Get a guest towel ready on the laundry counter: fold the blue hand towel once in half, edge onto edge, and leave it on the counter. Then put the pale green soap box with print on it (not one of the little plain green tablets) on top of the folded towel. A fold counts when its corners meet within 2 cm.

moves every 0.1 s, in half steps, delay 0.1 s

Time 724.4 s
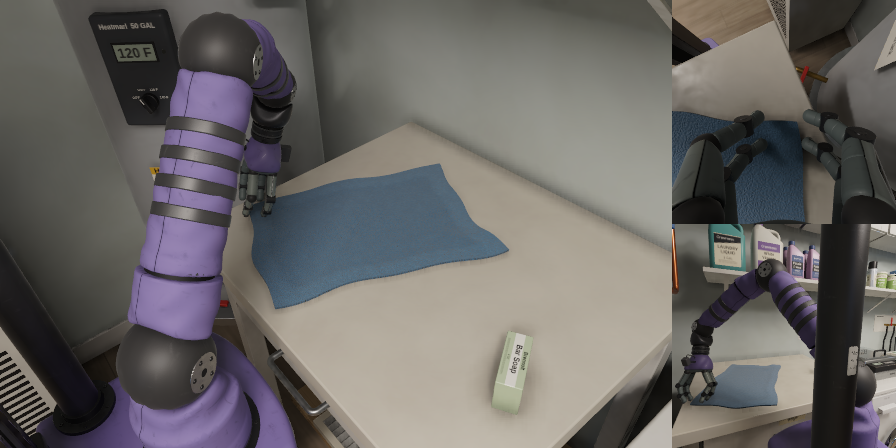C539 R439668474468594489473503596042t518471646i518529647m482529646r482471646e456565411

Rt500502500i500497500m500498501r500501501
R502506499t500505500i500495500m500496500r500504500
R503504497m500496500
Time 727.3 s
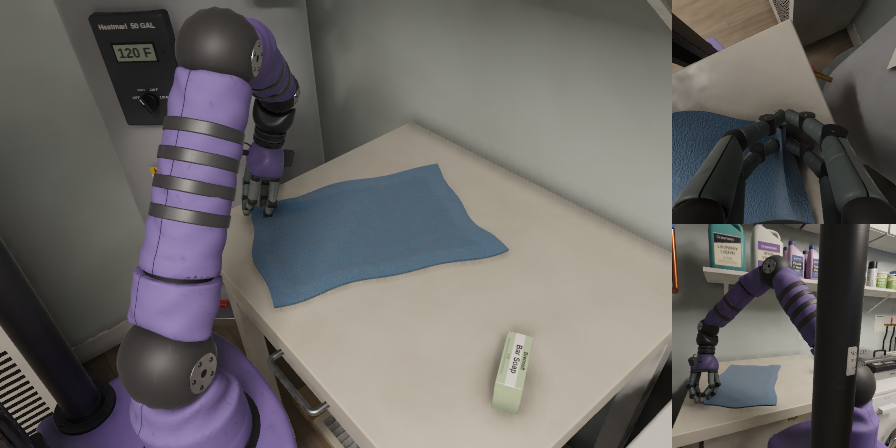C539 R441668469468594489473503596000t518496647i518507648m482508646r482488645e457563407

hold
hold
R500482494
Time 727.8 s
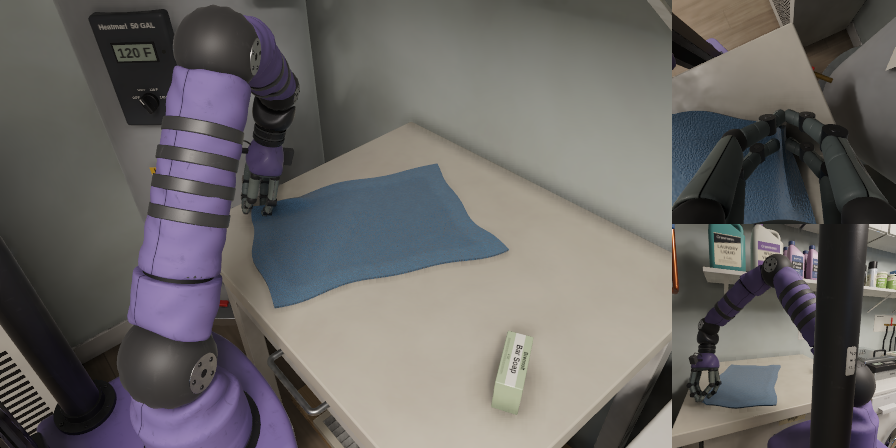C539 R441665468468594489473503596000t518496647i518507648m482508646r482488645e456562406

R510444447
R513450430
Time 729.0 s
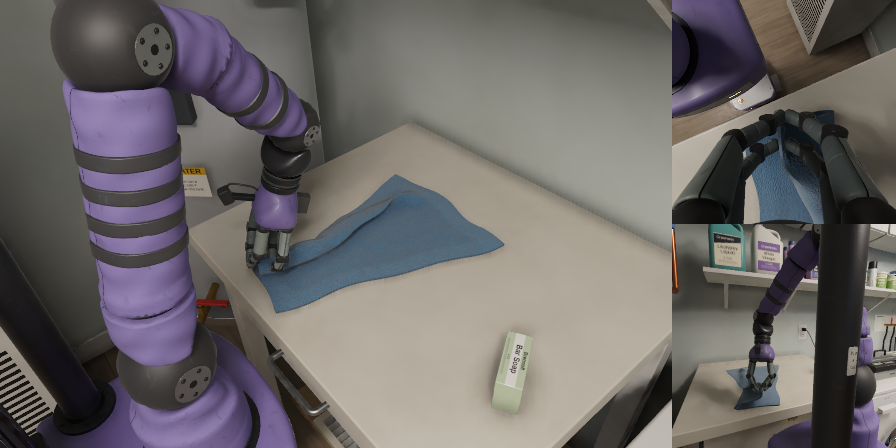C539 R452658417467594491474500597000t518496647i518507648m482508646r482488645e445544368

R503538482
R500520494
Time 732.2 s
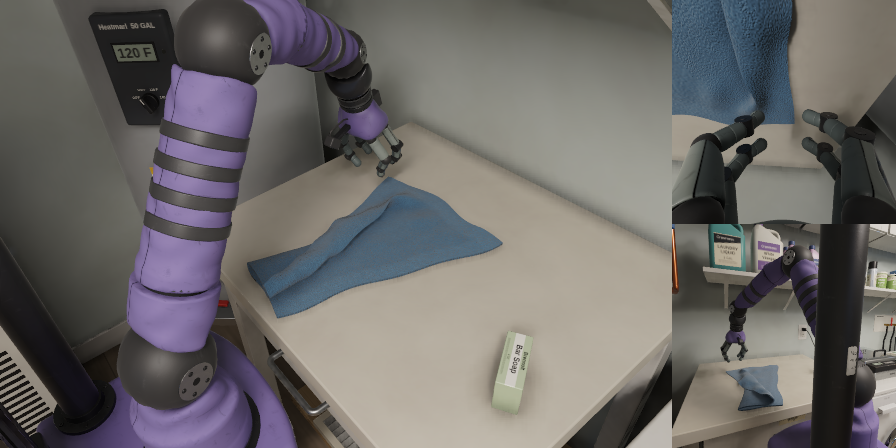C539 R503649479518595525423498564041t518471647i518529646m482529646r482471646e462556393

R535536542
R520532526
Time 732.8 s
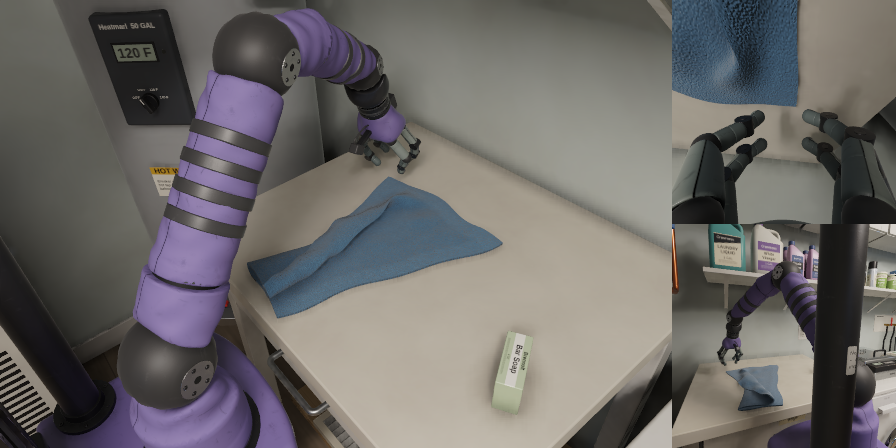C539 R511657490522593530420500559041t518471647i518529646m482529646r482471646e468563402

hold
hold
R498516501499500498500
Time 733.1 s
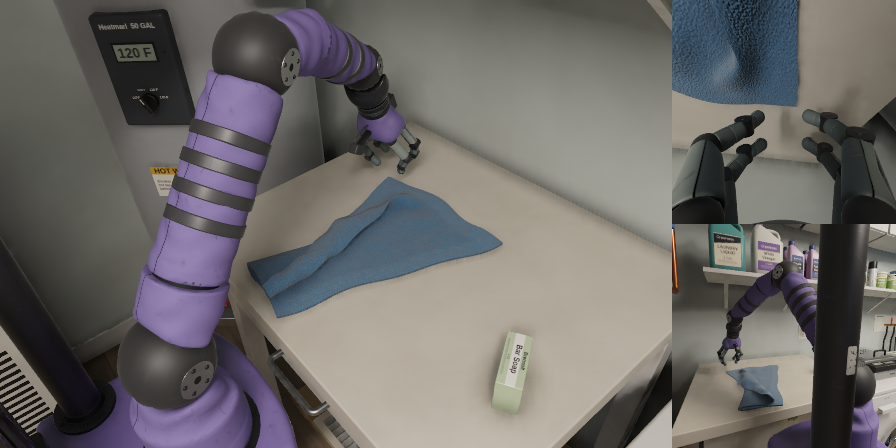C539 R511657490522593530420500560041t518471647i518529646m482529646r482471646e468563401

R498532501
R498542501498502499500
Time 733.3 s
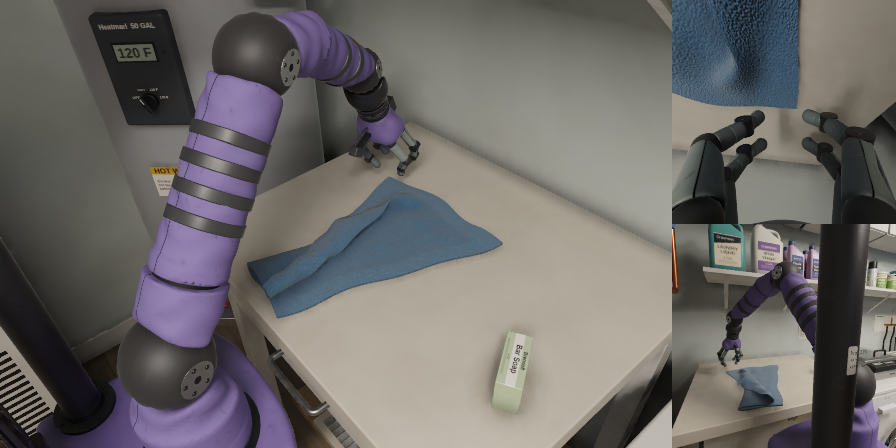C539 R511660490523593530420501559041t518471647i518529646m482529646r482471646e468564402

R500542500497504497500
R501536502
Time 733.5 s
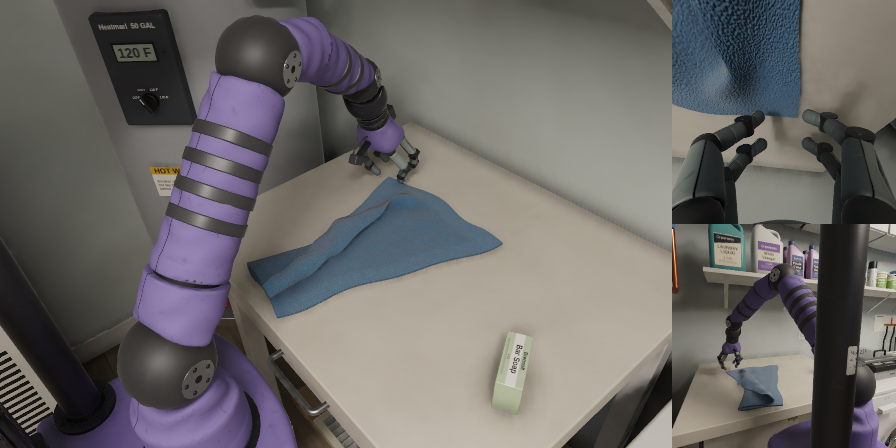C539 R511664490524593528420502560041t518471647i518529646m482529646r482471646e468565404

R500526500
R499514498
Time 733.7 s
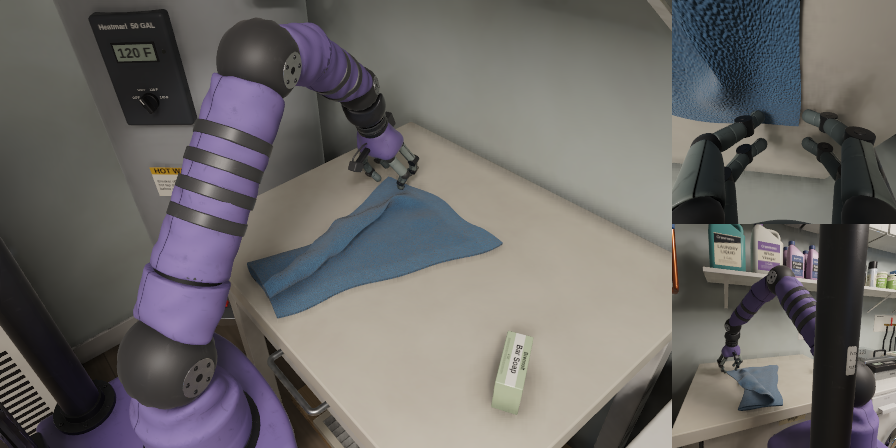C539 R511668490525593528421503561041t518471647i518528646m482529646r482471646e468567406

hold
Ri500501501
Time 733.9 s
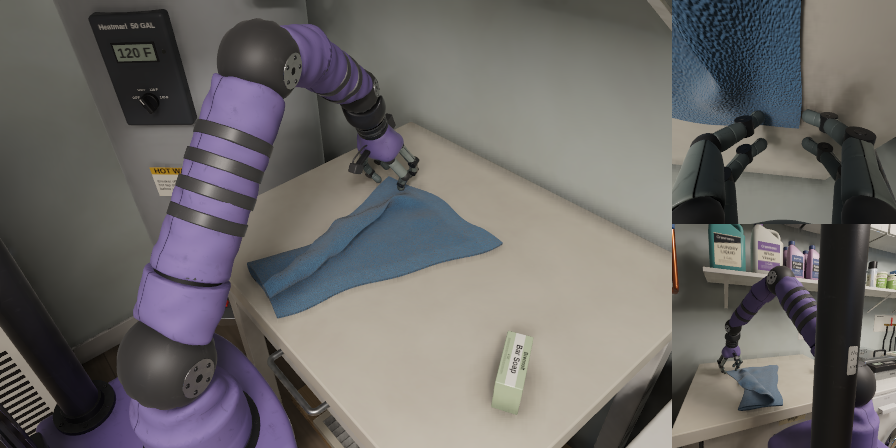C539 R511668490525593528421503561041t518471646i518528646m482529646r482471646e468567407

hold
Rt500502500i500499501m500497500r500503500
R501506498t500505500i500496500m500495500r500505500
R503504497
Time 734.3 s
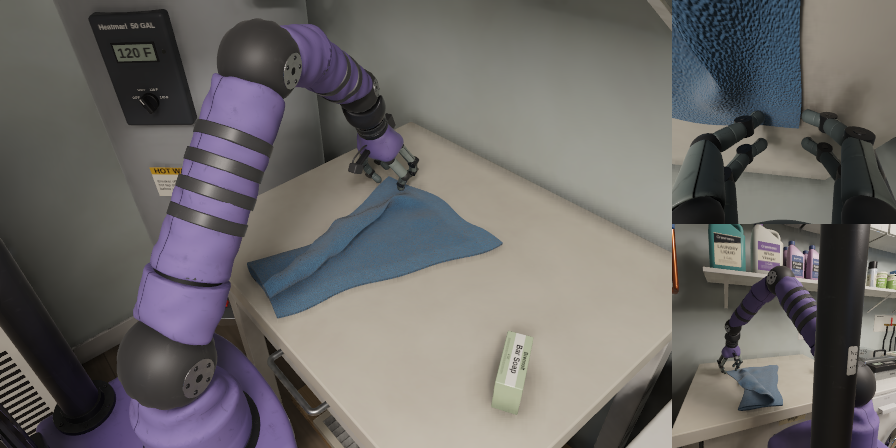C539 R511668490525593528421503561040t518471646i518528646m482528646r482472646e468567407

R503504497t500505500i500495500m500495500r500505500
R501504498t500505500i500496500m500495500r500505500
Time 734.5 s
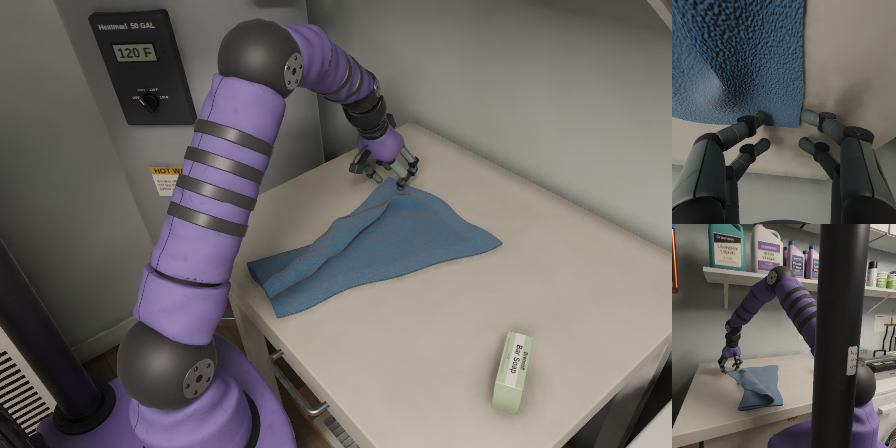C539 R512668489525593528421503561035t518475646i518526646m482524646r482476646e468567406

R501504498t500505500i500496500m500495500r500505500
R503504497t500505500i500496500m500495500r500505500
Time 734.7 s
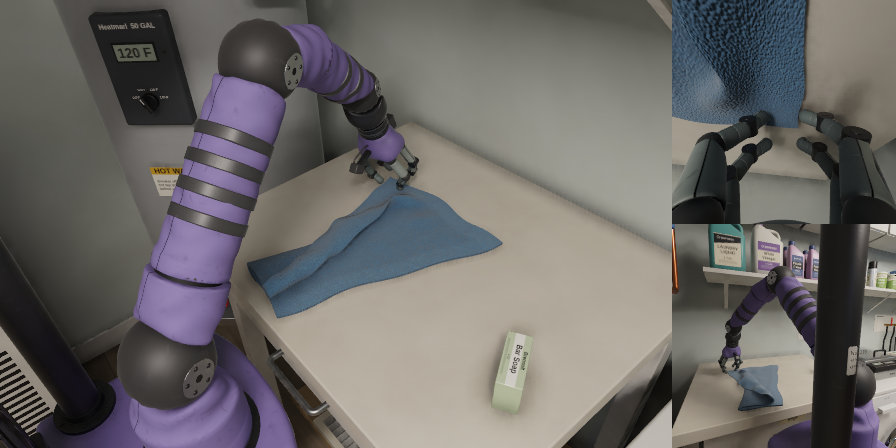C539 R512668489525593528421503561032t518477647i518525646m482522646r482478646e468567406

R503504495t500505500i500496500m500495500r500505500
R503504497t500505500i500495500m500495500r500505500
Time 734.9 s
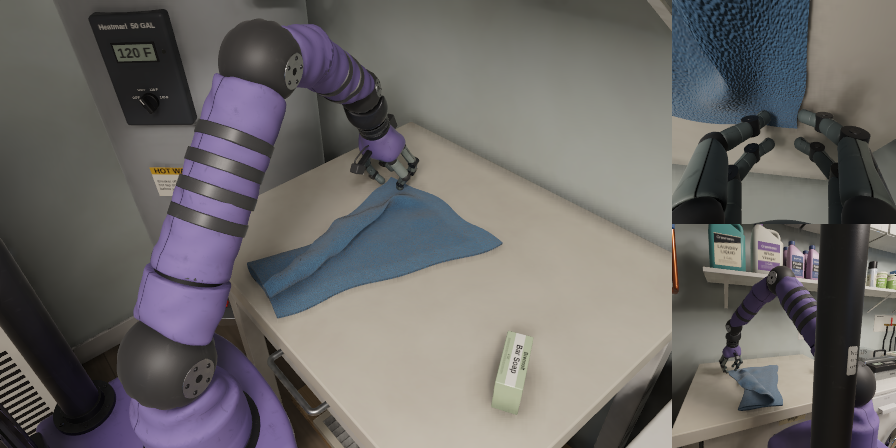C539 R512668489525593528421503561028t518479647i518523647m482518646r482482646e468567406

R503504497t501505500m500495500r500505500
R503504497t501506500i500495500m500495500r500505500
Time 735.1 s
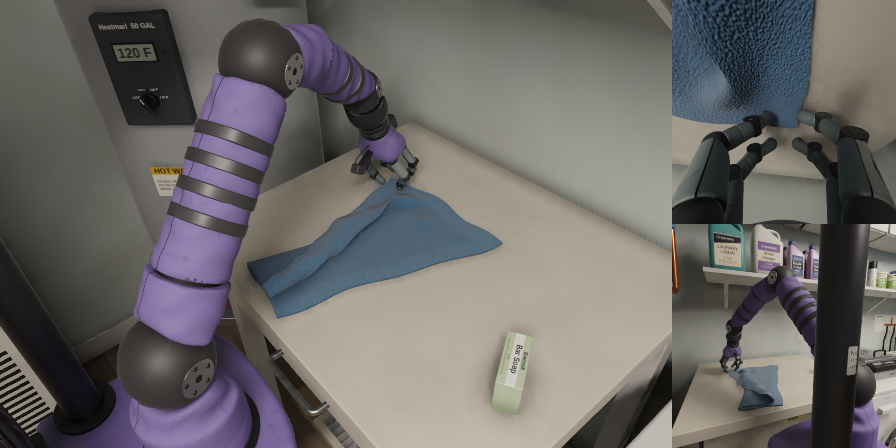C539 R512668489525593528421503561026t518481647i518523647m482516646r482484646e468567406

R503504497t501506500i500494500m500495500r500505500
Rt500502499m500495500r500505500
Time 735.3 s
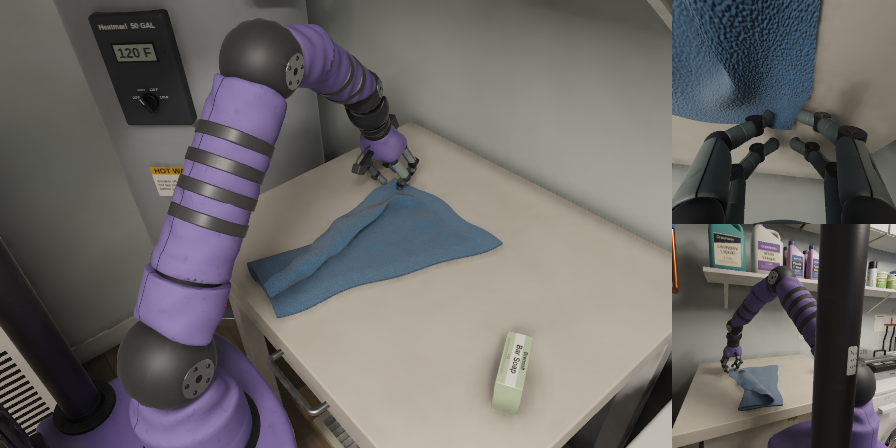C539 R513668489525593528421503561023t518483647i518522647m482513647r482487647e469567406

R501506498t500500499i500493499m500495500r500505500
R503506497i500492499m500495500r500505500
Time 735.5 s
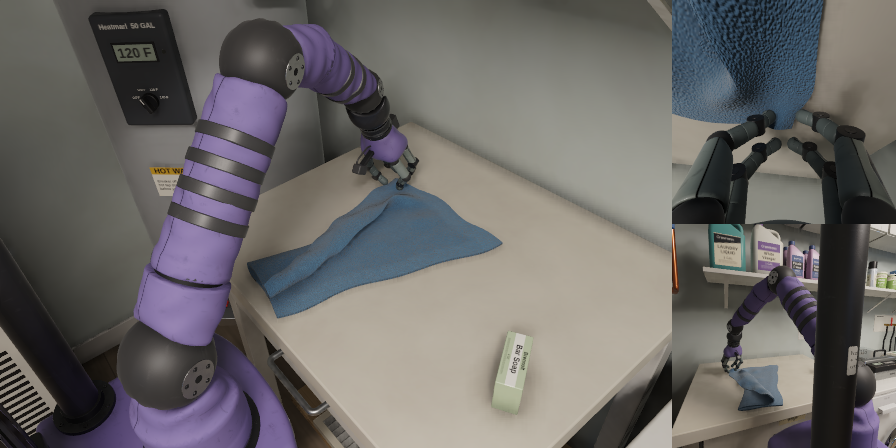C539 R513668488525593528421503561021t518484647i518521648m482511647r482490647e469567406

R505506495m500495500r500505500
Ri500493499m500495500r500505500
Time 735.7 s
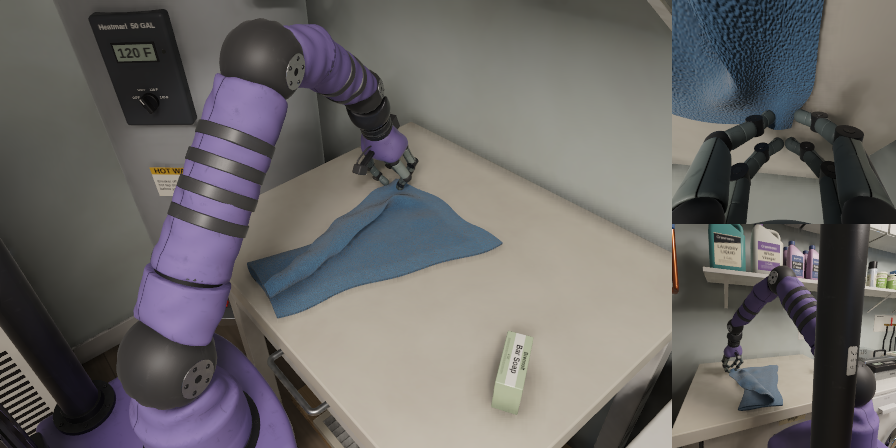C539 R513668488525593528421503561019t518483646i518519647m482508647r482492647e469567406

R505504495i500493499m500495500r500506500
Ri500492499m500494499r500506499
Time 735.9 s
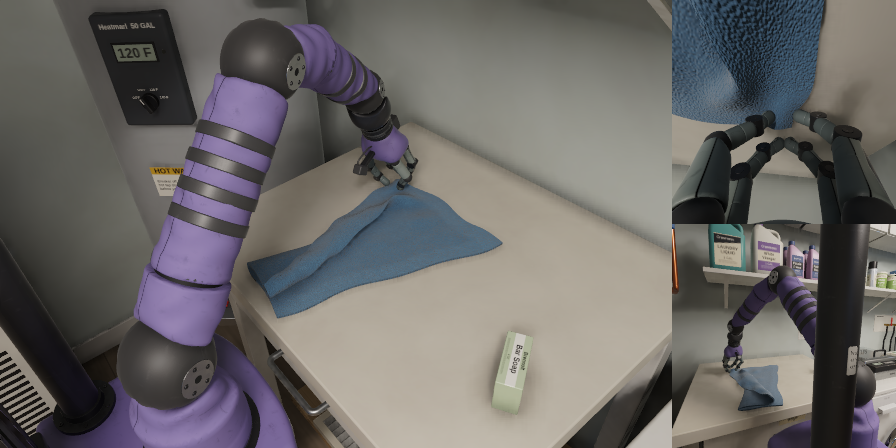C539 R513668488525593528421502561019t518483646i518518648m482507647r482493647e469567405

R505504496t500499500m500493499r500506499
R505504496i500492499
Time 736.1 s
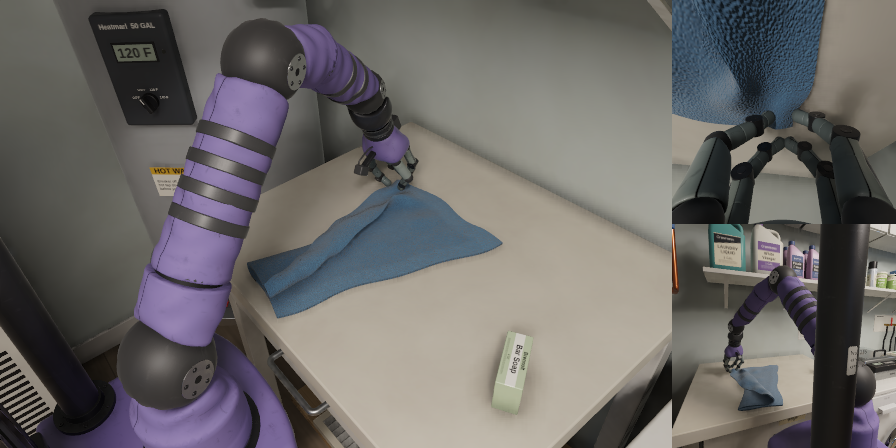C539 R514668488525593528421502561017t518483646i518517648m482507648r482494648e469566405

Ri500492498r500506498
R505504495i500492499
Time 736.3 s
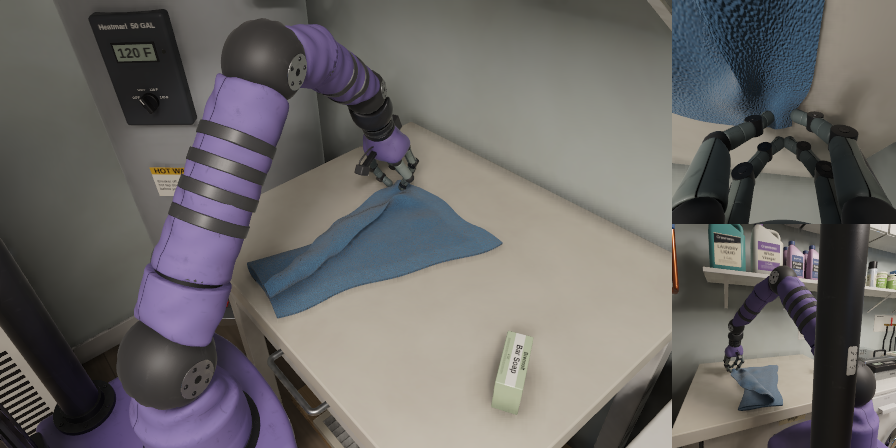C539 R514668487525593528421503561016t518483646i518515648m482506649r482494649e469566405

R505504495t500499501i500492499
R505502495t500501500i500493497m500491496r500509496
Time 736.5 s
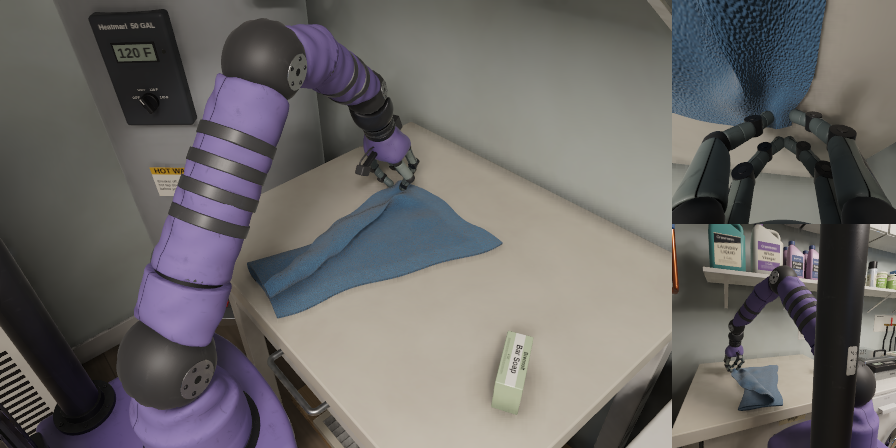C539 R515668487525593528421503561015t518482646i518514648m482506649r482494649e470566405

R505502496t500505498i500489494m500485493r500515493
Rt500507498i500488495m500484493r500516493
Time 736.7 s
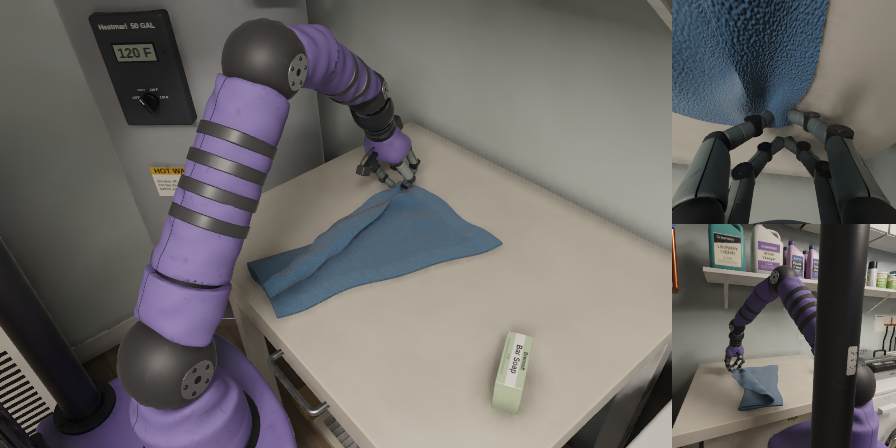C539 R515668487525593528421503561013t518483646i518512648m482506649r482494649e470566404

R503502497i500490496
Rt500504499m500485493
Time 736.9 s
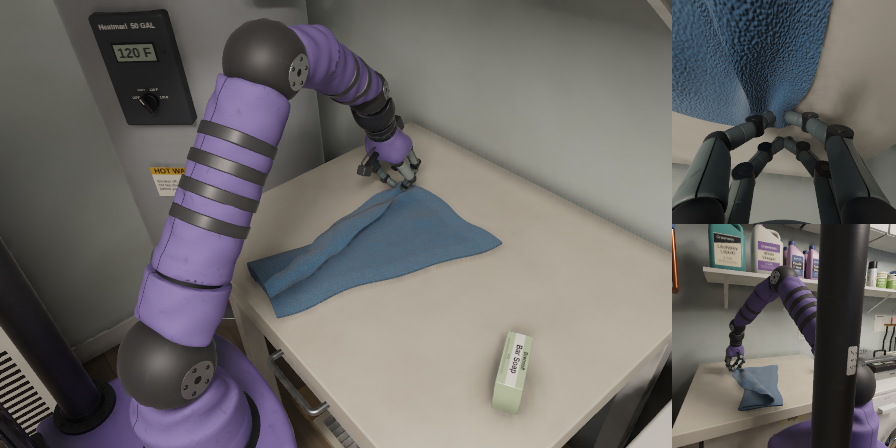C539 R515668487525593528421503561007t518485645i518509646m482505649r482494649e470566404

hold
Rt500503499
hold
R499500498
R495486491500502500500
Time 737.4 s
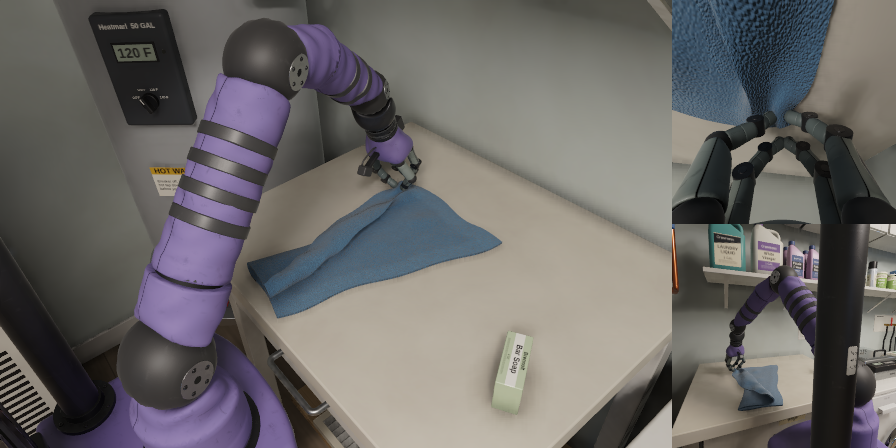C539 R515668486525593528421503561007t518486645i518509646m482505649r482494649e470566404

R495468481500504500500
R502452464502510499500
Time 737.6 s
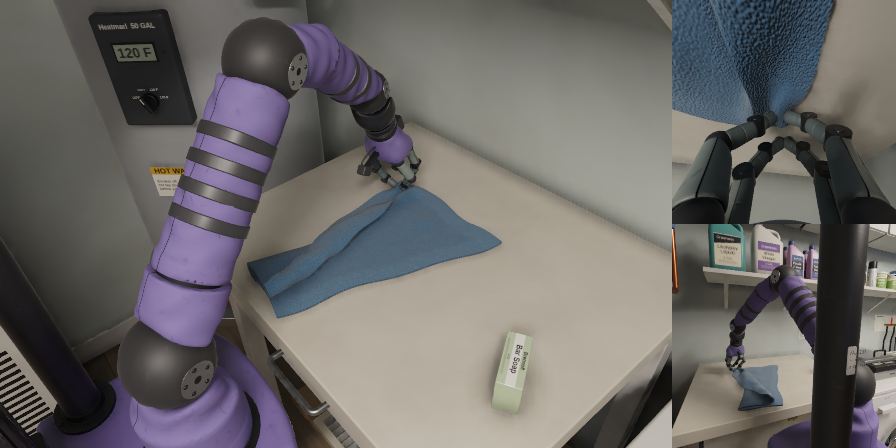C539 R515666486525593528421503561004t518486645i518506645m482505649r482494649e469565403

R514446448502518499500i500495498
R530450436502524499500
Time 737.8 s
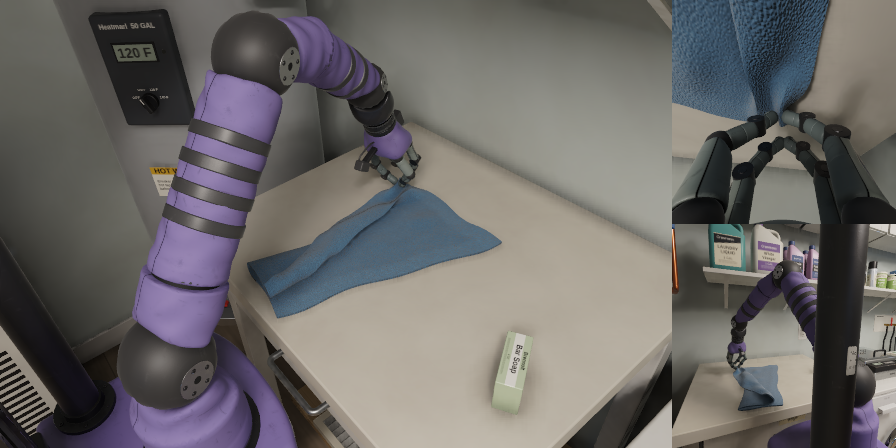C539 R515661482526593528423502564003t518487645i518506645m482505649r482494649e467562400

R543458430500528500500
R553470429500530500500
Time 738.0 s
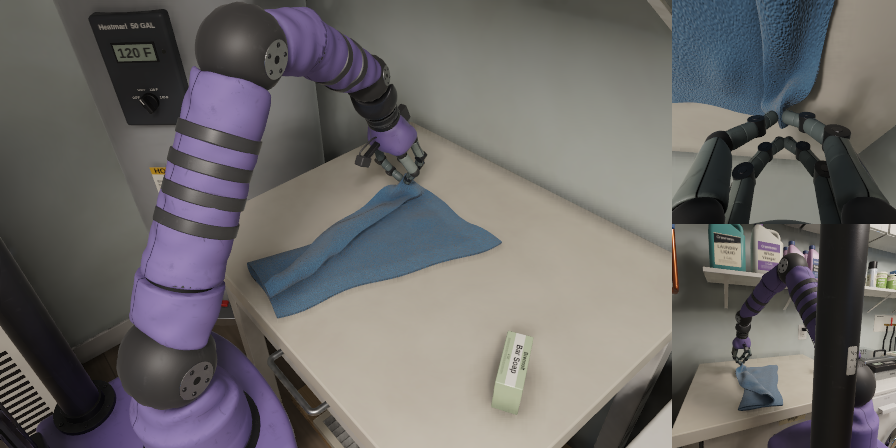C539 R518656475529592526429502571003t518487645i518505645m482505649r482494649e465558395

R555482430502532499500
R562494433502534499500
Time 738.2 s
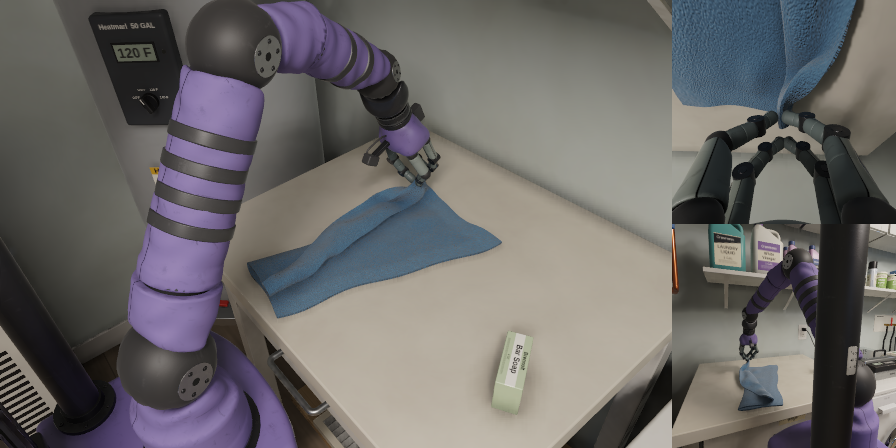C539 R524652467531592523438502578003t518486645i518505645m482505649r482494649e465556391

R567504435502534499500
R569516441502532499500t500503499
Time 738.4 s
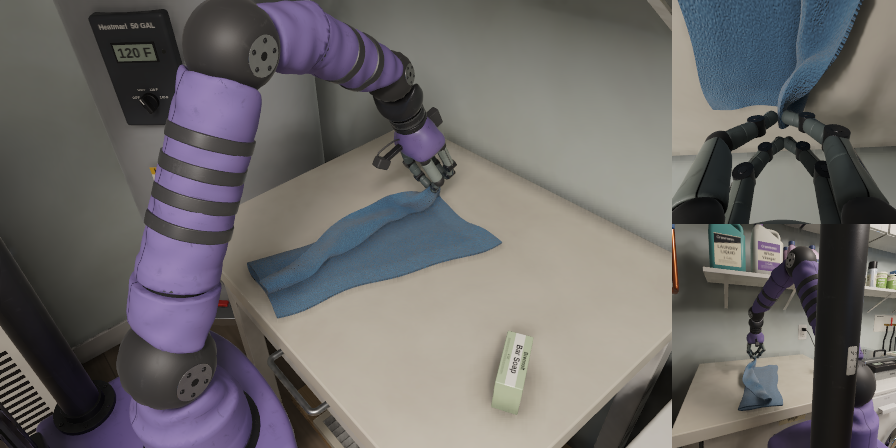C539 R531651460534592519448501586003t518486645i518505645m482505649r482494649e465555389

R569528449502530499500
R563540464501524498500
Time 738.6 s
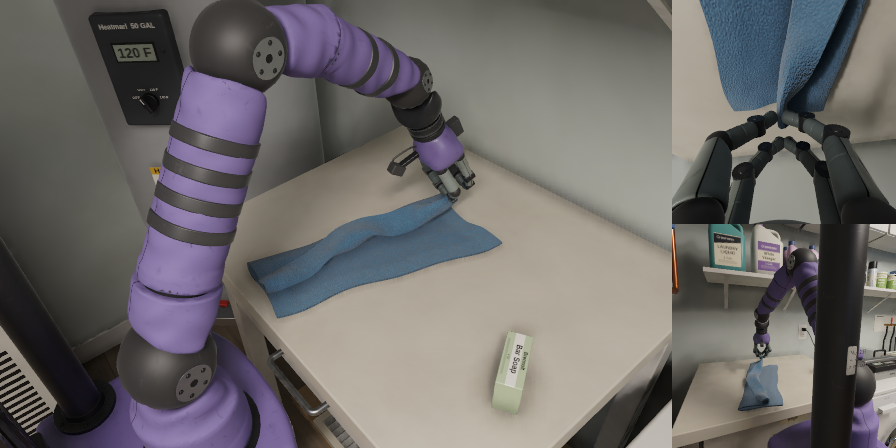C539 R539653453536592516460500591003t518486645i518505645m482505649r482494649e467556389

R554546479499518498500
R538542494500512500500
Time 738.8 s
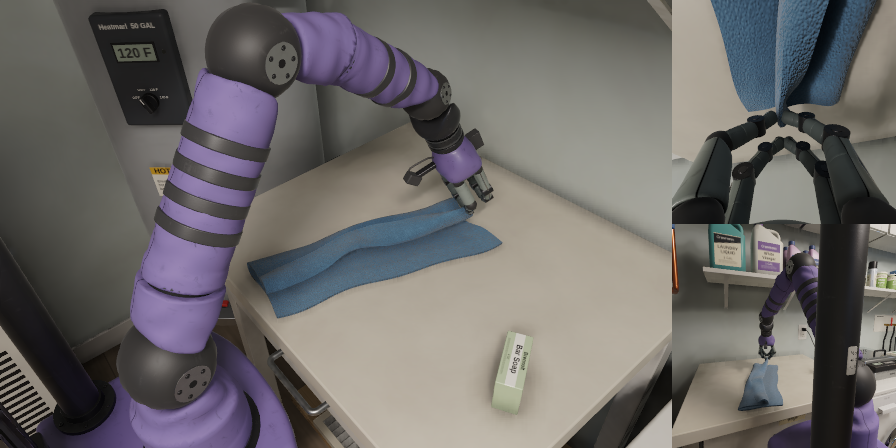C539 R546657449538592513469500595003t518486645i518505645m482505649r482494649e471558391

R521534502500506500500
R509520504
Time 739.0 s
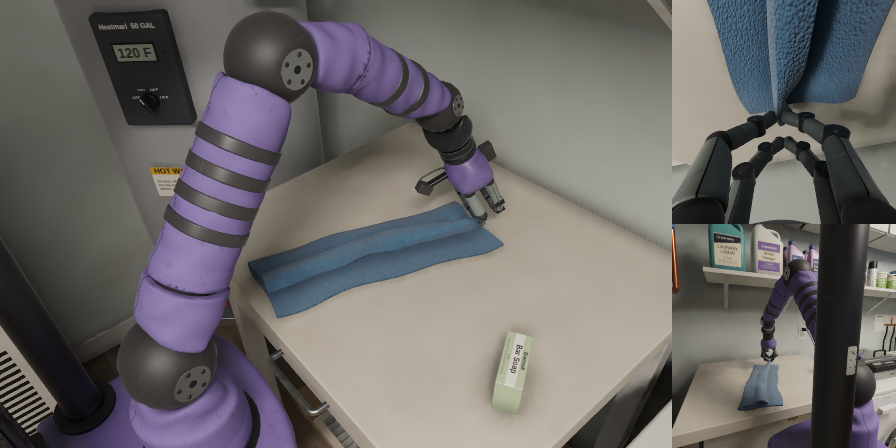C539 R552663448539592511474500597002t518486645i518505645m482505649r482494649e475562394

hold
hold
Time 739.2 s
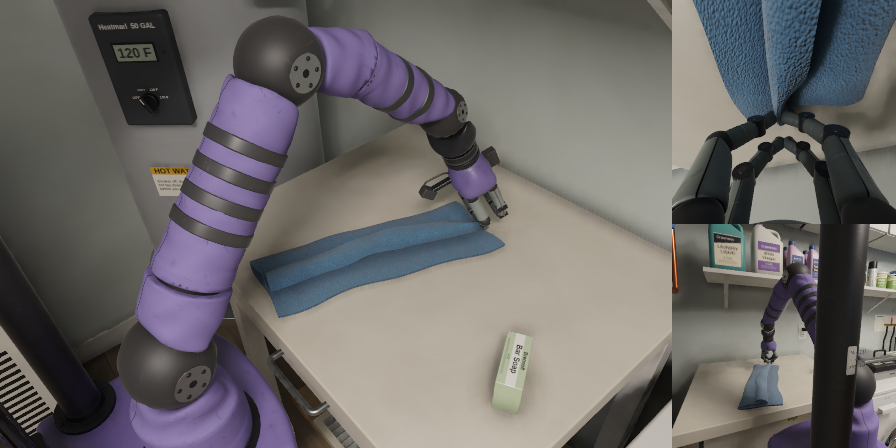C539 R552665448539592510474500597002t518486645i518505645m482505649r482494649e475563395

hold
hold
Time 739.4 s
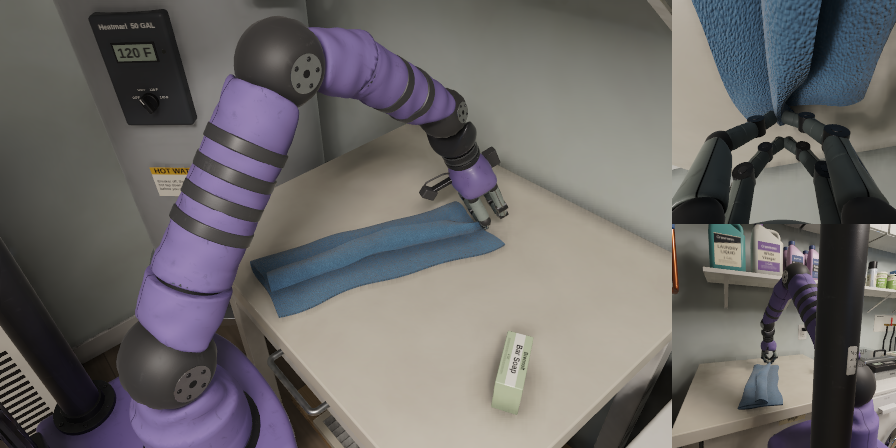C539 R552665448539592510474500597002t518486645i518505645m482505649r482494649e475563395

hold
hold
hold
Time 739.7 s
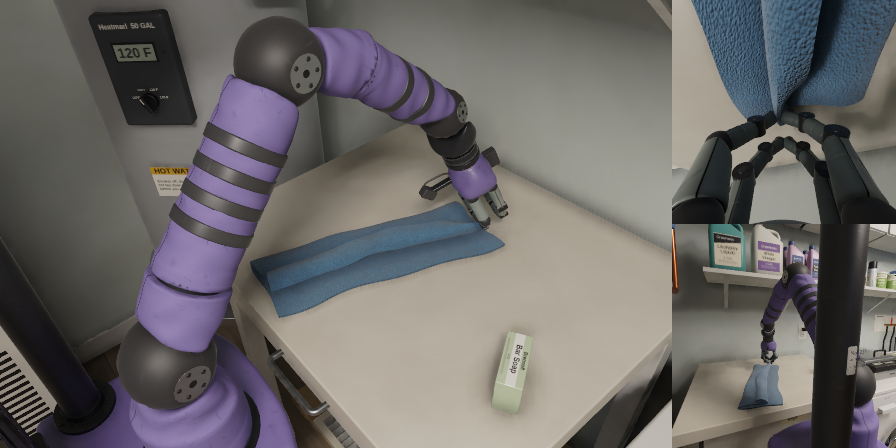C539 R552665448539592510474500597002t518486645i518505645m482505649r482494649e475563395

R500498500t500496500i500504500m500496496r500505496
Rt500482502i500523503m500519500r500482500
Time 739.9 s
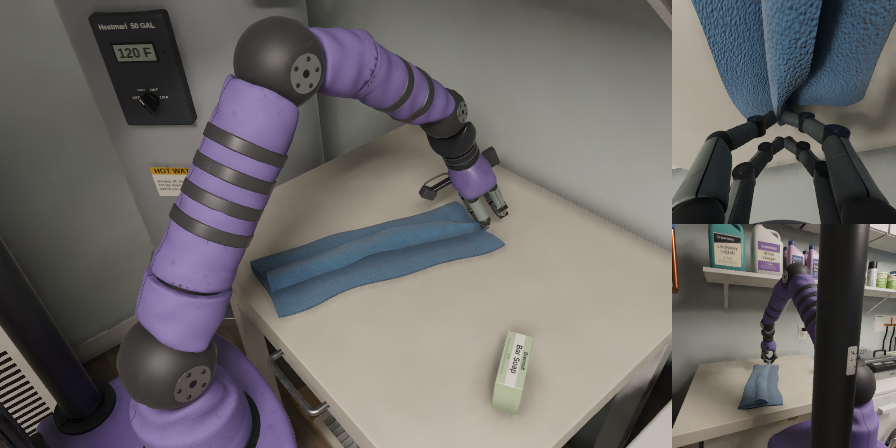C539 R552665448539592510474500597002t518486645i518505645m482505649r482494649e475563395

R500498500t500472502i500537503m500536499r500465499
R500496500t500475501i500534501m500536499r500464499
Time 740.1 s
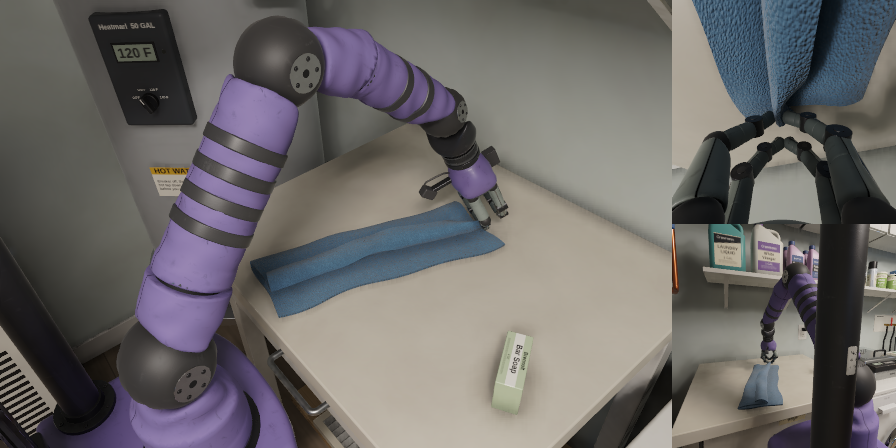C539 R552665448539592510474500597024t518476646i518516647m482513648r482488648e475563395

R499492498r500475498
R499480498
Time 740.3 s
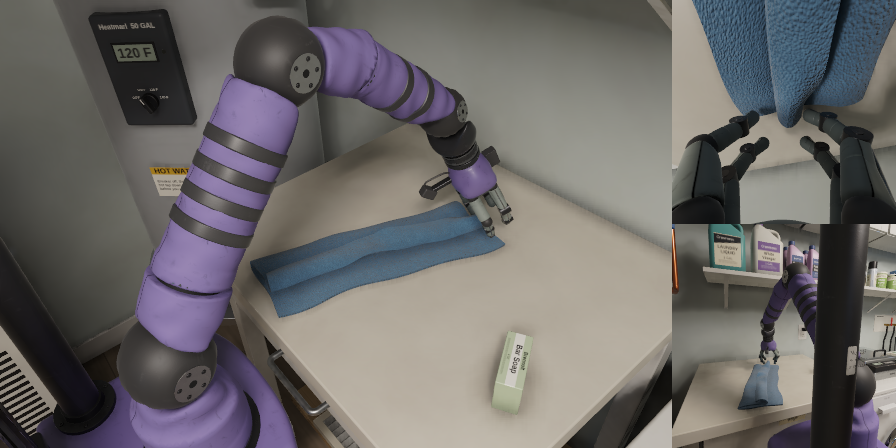C539 R552664448539592510474500597057t518461647i518535648m482533648r482467648e475563395

R496468499
R485452500496500501500
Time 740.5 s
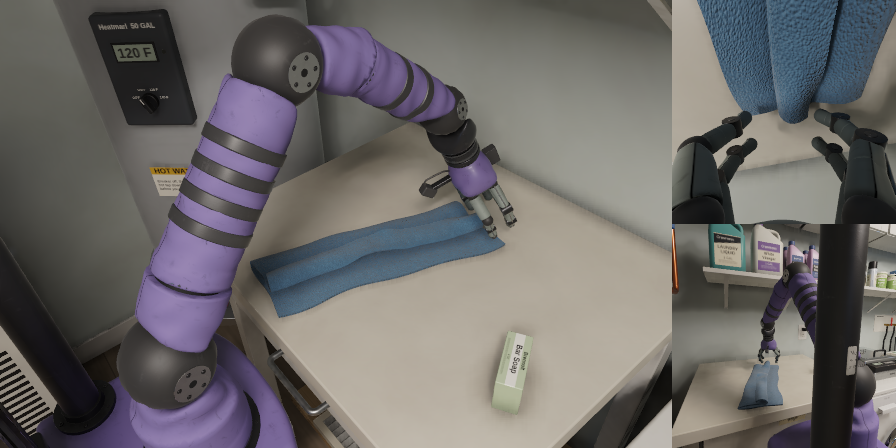C539 R552662448539591510474500597070t518456647i518543647m482542647r482458647e475562394

R470442498491500505500
R445452497480500510500
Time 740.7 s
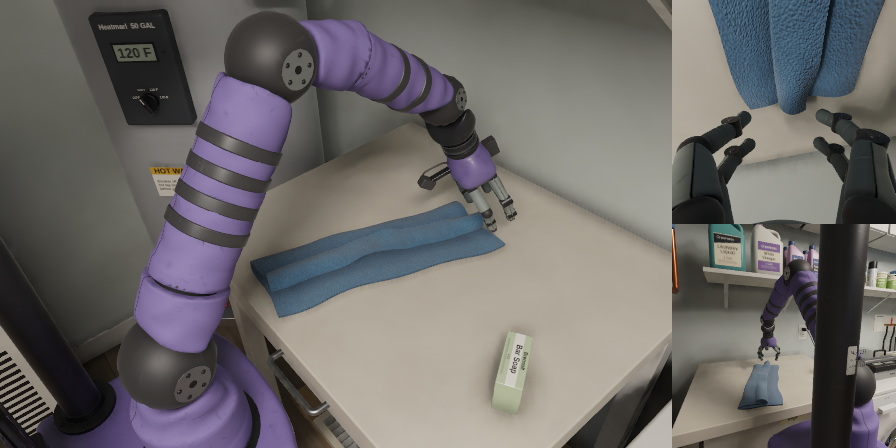C539 R551657448539592509474501597072t518456647i518544646m482544647r482456647e473560392

R424470494472502512500
R411486494468502513500
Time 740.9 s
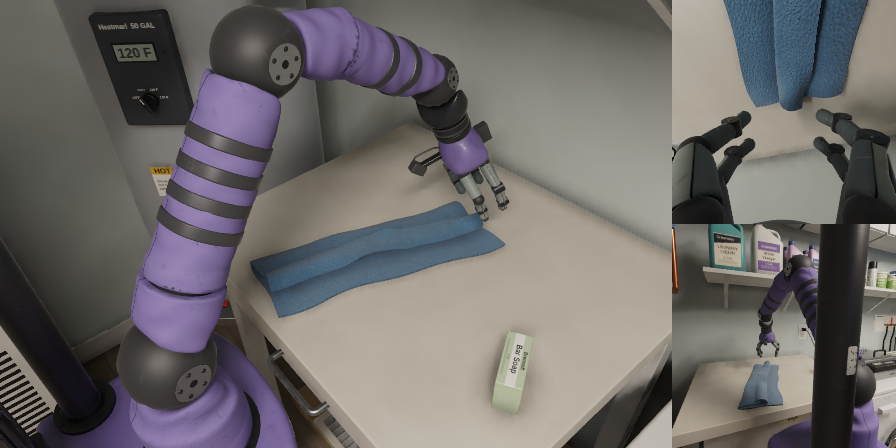C539 R545652447536593503474507596072t518456647i518544646m482544647r482456647e470558392

R406494491469502515500
R404500492469502515500
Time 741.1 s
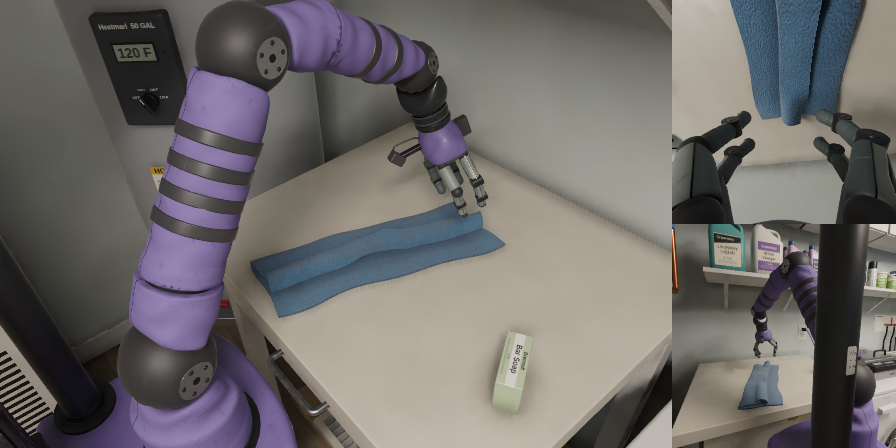C539 R535650446531595492474517595072t518456647i518544646m482544647r482456647e466557393

R404502492467502516500
R404504492467502516500
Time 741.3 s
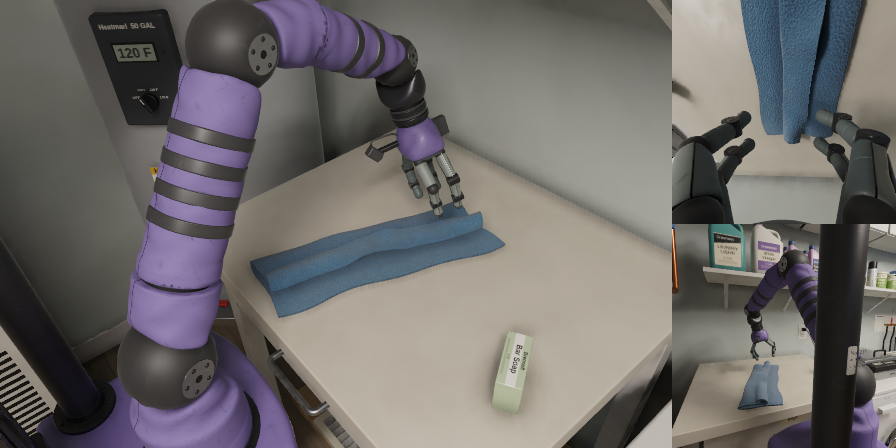C539 R525650445526595481473526593072t518456647i518544646m482544647r482456647e463557395

R409510492471502514500
R420524489477500513500
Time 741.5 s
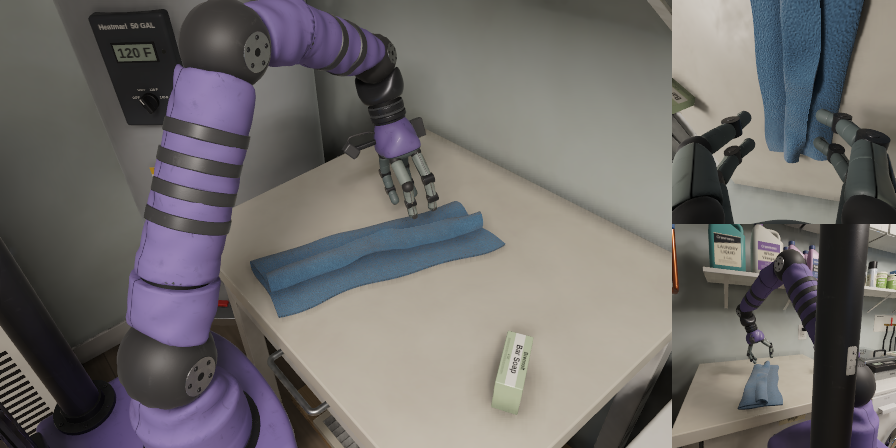C539 R514650443521593469472536589072t518456647i518544646m482544647r482456647e460558398

R437540489484500509500
R462548490e491512521
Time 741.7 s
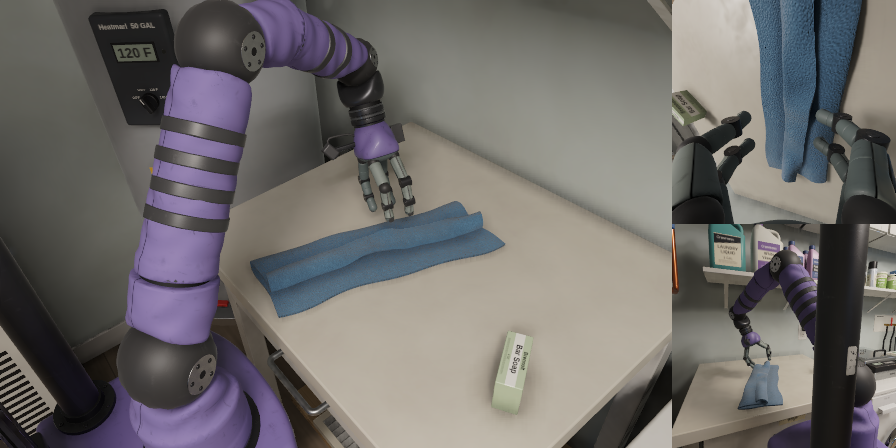C539 R503654441517590459470544585072t518456647i518544646m482544647r482456647e458560402

R487546489e496510516
R504530478
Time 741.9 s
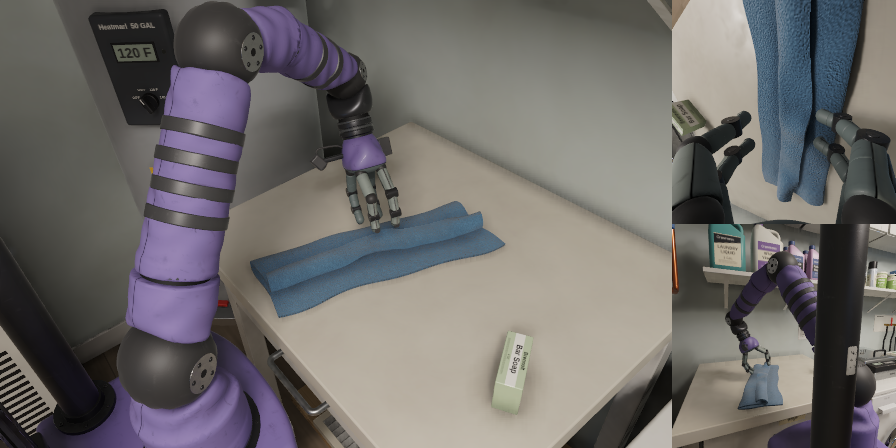C539 R500658440516589457470545584072t518456647i518544646m482544647r482456647e458560403

R513516465
R515506458
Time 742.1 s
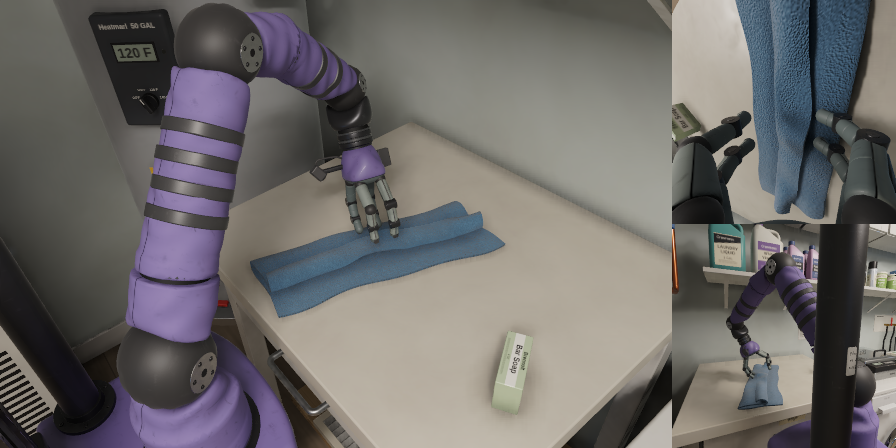C539 R500662438516589457470545584072t518456647i518544646m482544647r482456647e458560403

R515500456
R515494456
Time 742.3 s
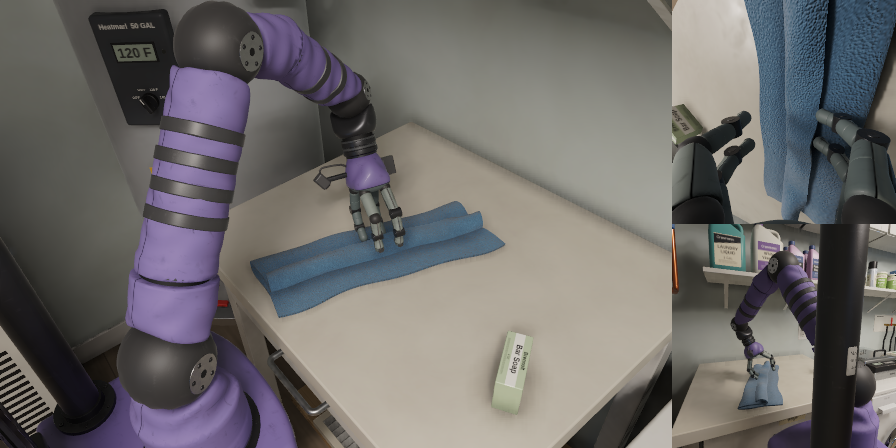C539 R502662434516589458470545584072t518456647i518544646m482544647r482456647e458559401

R515490456
R513486459
